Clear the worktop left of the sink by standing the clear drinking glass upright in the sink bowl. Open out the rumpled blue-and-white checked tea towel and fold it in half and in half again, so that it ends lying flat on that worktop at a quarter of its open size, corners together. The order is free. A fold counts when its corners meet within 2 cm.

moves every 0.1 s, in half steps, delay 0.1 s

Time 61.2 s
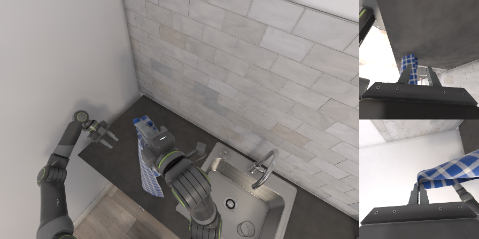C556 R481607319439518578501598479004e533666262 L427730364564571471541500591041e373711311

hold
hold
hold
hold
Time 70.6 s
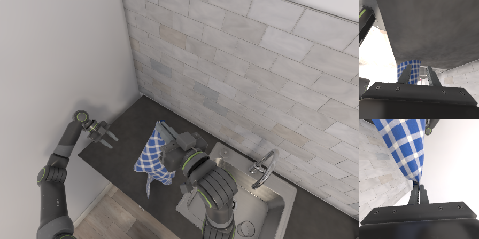C556 R495607320441517579420473446004e543666259 L427730364564571471541500591041e373711311

R518524549508508494500
R518522549508510494500
R518524549508510494500
R517530552510510493500
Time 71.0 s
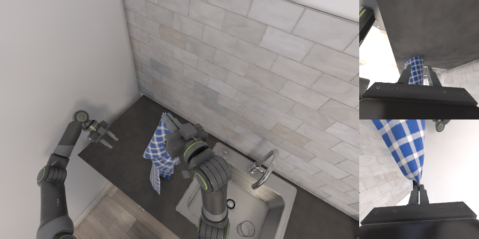C556 R498613332446515583416480450004e541671261 L427730364565571471541500591041e373711311

R518536556509512491500
R518540556510512488500
R518544554512514488500
R518548554510514488500
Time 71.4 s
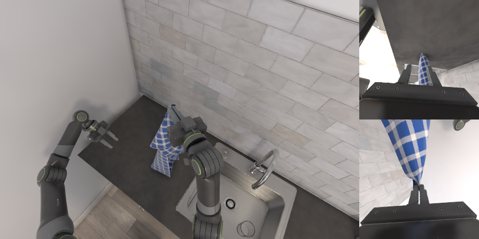C556 R502622346455513588411490456004e537677263 L427730364564571471541500591041e373711311

R518548554510514488500
R519550553509516487500
R519552551509514487500
R518554549510514488500
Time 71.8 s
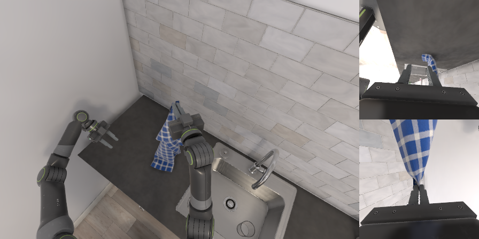C556 R506633359466510594406502466004e532685264 L427730364564571471541500591041e373711311

R517554547509514487500
R518556545507514488500
R517558543507514488500
R517560543507514488500
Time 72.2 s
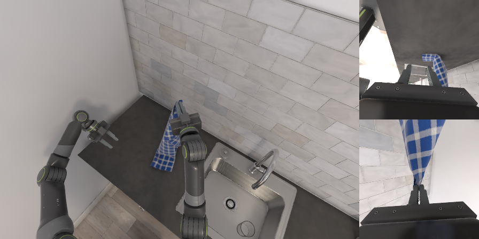C556 R510646371477507597404513476004e527692264 L427730364564571471541500591041e373711311

R517558543507512488500
R518560540505512488500
R516556537505512488500
R510532520503508492500
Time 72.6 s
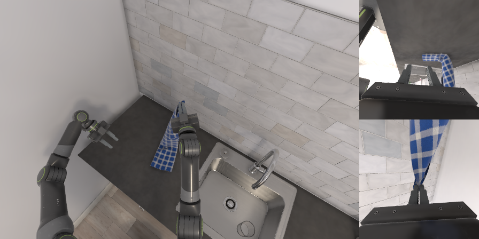C556 R513660382487504599404523486004e524695264 L427730364564571471541500591041e373711311

R503508501
hold
hold
hold
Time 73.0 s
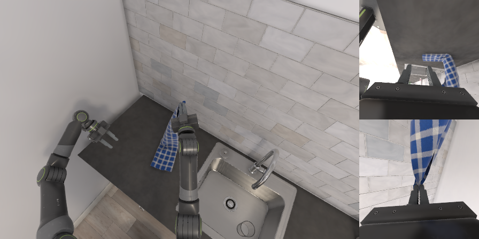C556 R514663384489504599404526489004e522696264 L427730364564571471541500591041e373711311

hold
hold
hold
R501496493502500499500
